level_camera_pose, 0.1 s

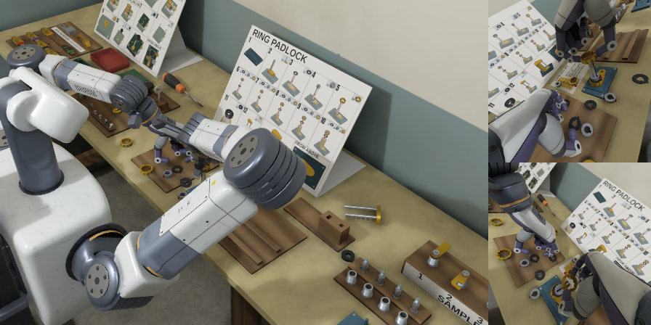R -84 863 1006, -15 99 6, 38 0 93, 17, tips 18 24 107, 17 68 108, 6 45 63, -10 43 56, -22 42 51. L -162 927 1100, 2 99 -16, -100 0 -10, 22, tips 17 -21 106, 17 -73 108, 6 -43 74, -9 -40 66, -21 -39 59. Base. Camera 952, 1 64 77, 100 -1 0
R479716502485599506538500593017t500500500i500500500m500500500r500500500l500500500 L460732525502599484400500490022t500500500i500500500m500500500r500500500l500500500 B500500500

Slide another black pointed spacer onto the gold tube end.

R479722502485599506538500593014t499502499i501496498m500499503r500499501l501499502 Lr500500499
